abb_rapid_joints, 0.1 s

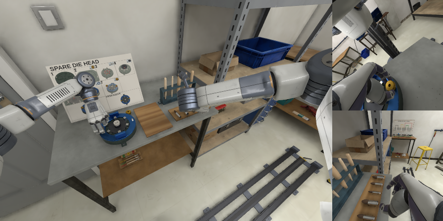R joints 108 25 -119 108 -125 89 -8, 609 -135 968, 55 17 -82, 30 -95 0, 28, tips 15 17 124, 15 77 125, 6 44 74, -10 40 66, -21 39 59. L joints 77 47 -79 72 112 -110 -122, 512 312 905, 0 0 -100, 87 49 0, 22, tips 16 -25 124, 24 -63 125, 5 -62 125, -10 -43 56, -22 -42 51. Torso joints 663. Base. Head 0 43. Camera 133 0 1379, 73 0 -68, 0 -100 0
T_ROB_R: MoveAbsJ [107.5,25.2,-118.7,108.1,-124.9,89.2,-8.4], vmax, fine, tool0;
T_ROB_R: g_MoveTo 28.2;
T_ROB_R: Set_thumb [15.2,16.9,124.3];
T_ROB_R: Set_index [15.0,76.5,124.9];
T_ROB_R: Set_middle [6.1,43.6,73.9];
T_ROB_R: Set_ring [-9.8,40.4,65.7];
T_ROB_R: Set_little [-21.1,38.8,59.2];
T_ROB_L: MoveAbsJ [77.1,47.2,-79.1,71.6,112.2,-110.0,-122.2], vmax, fine, tool0;
T_ROB_L: g_MoveTo 22.1;
T_ROB_L: Set_thumb [15.8,-25.1,124.2];
T_ROB_L: Set_index [23.7,-62.9,125.4];
T_ROB_L: Set_middle [5.4,-61.6,124.9];
T_ROB_L: Set_ring [-10.0,-43.1,56.0];
T_ROB_L: Set_little [-21.9,-42.0,50.6];
Set_torso [662.6];
Set_base [0.0,0.0,0.0];
Set_head [0.0,43.1];

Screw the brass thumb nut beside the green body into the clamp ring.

T_ROB_R: MoveAbsJ [107.5,25.2,-118.7,108.1,-125.0,89.2,-8.4], vmax, fine, tool0;
T_ROB_R: g_MoveTo 28.0;
T_ROB_R: Set_thumb [15.3,16.7,124.3];
T_ROB_R: Set_index [14.9,76.6,124.9];
T_ROB_R: Set_middle [6.1,43.7,74.1];
T_ROB_R: Set_ring [-9.9,40.5,65.6];
T_ROB_R: Set_little [-20.8,38.8,59.2];
T_ROB_L: MoveAbsJ [78.7,46.8,-82.2,71.2,112.8,-109.7,-123.9], vmax, fine, tool0;
T_ROB_L: g_MoveTo 7.6;
T_ROB_L: Set_thumb [14.8,-29.1,123.2];
T_ROB_L: Set_index [23.7,-60.9,124.4];
T_ROB_L: Set_middle [5.4,-60.6,123.9];
T_ROB_L: Set_ring [-10.1,-43.3,56.0];
T_ROB_L: Set_little [-21.4,-41.6,50.7];
Set_base [-0.1,0.2,0.0];
Set_head [-0.2,43.0];
